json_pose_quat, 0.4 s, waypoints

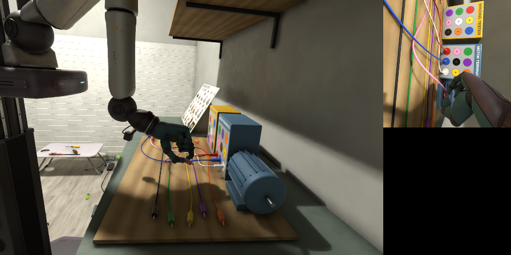R 554 -120 906, 55 -50 -67, 72 69 6, 1, tips 17 35 107, 19 57 109, 6 46 62, -10 44 55, -22 42 51. Base. Camera 557 -652 1154, 0 97 -26, 100 1 6
{"arm": {"position": [0.554, -0.120, 0.906], "rotation": [0.386, 0.368, 0.836, -0.132], "gripper": 0.001, "thumb": [0.017, 0.035, 0.107], "index": [0.019, 0.057, 0.109], "middle": [0.006, 0.046, 0.062], "ring": [-0.010, 0.044, 0.055], "little": [-0.022, 0.042, 0.051]}, "base": [0.000, 0.000, 0.000]}

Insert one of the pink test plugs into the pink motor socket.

{"arm": {"position": [0.568, -0.048, 0.915], "rotation": [0.405, 0.161, 0.900, -0.013], "gripper": 0.000, "thumb": [0.022, 0.065, 0.083], "index": [0.025, 0.028, 0.083], "little": [-0.021, 0.041, 0.050]}}
